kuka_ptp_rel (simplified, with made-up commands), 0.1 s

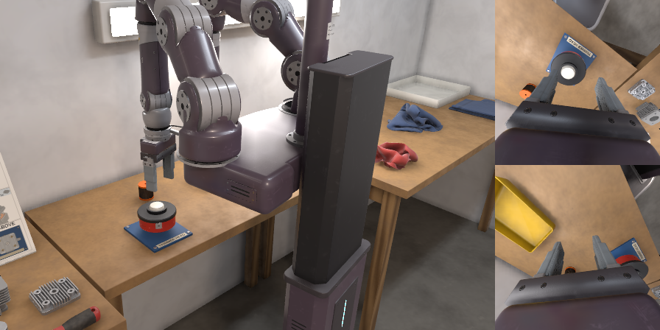R joints -7 42 24 114 -10 0 -34, 358 -152 937, 0 0 -100, -77 63 0, 55. L joints -22 40 8 132 -2 0 37, 319 87 987, 0 0 -100, -23 97 0, 72. Torso joints 858. Base. Camera -506 846 1558, 53 -74 -43, -80 -59 4

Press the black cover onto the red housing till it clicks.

END
